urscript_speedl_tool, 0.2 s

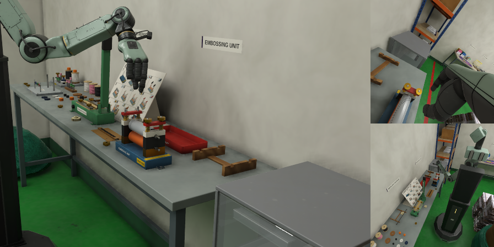R -158 251 1402, 0 100 -2, 39 -2 -92, 25, tips 20 25 149, 20 87 150, 8 52 89, -13 48 80. Base. Camera 534, 1 26 96, 100 -3 0

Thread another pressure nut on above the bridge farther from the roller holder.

speedl(in_tool([-0.070, -0.156, 0.152, -0.01, 0.00, -0.27]), a=5)
rq_move(199)
set_thumb([0.000, 0.000, 0.000])
set_index([0.000, 0.000, 0.000])
set_middle([0.000, 0.000, 0.000])
set_ring([0.000, 0.000, 0.000])
set_base([0.000, 0.000, 0.00])
